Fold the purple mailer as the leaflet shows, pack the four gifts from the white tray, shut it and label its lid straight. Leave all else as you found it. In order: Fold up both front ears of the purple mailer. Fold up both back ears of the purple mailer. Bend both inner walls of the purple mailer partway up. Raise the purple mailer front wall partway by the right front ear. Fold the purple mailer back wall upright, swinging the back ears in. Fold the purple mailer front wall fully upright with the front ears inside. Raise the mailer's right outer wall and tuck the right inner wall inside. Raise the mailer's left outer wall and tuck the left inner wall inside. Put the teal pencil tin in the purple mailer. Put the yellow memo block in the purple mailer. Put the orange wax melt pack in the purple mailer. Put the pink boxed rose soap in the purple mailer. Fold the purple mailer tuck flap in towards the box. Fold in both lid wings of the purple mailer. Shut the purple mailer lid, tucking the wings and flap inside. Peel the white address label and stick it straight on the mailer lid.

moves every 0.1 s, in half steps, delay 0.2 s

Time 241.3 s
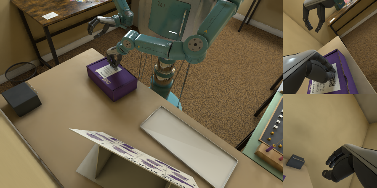C550 R446652478440562450436425485017t515531624i521562625m504563625e467624574 L478676447504600498588496453000t514457623i521448625m504451625e562616408

hold
Lt500498499
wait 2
Rt500493500i500507500m500507500 L502496500t499500500i500498501m500497501
Rt500489500i500512500m500512500 L504480497t499510501i501489502m499487502
L515462483t499522501i501482501m499479501
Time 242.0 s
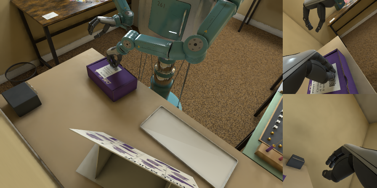C550 R446652479440562450436425485017t515531624i521562625m504563625e468624574 L478676447504600498588496453000t514457623i521448625m504451625e562616408

L531454468t500523501i500481500m500478500
L550450449i499486499e552470449
L564450437e566466444
L571450429t501502500e578466446
